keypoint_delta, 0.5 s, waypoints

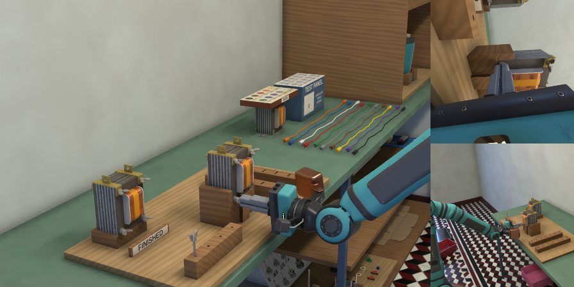R 55 566 1290, -86 -1 51, -8 -98 -16, 2. Base. Camera 653, -1 31 95, 100 3 0

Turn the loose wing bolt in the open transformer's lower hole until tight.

R501499501489532482510473518 B500500500
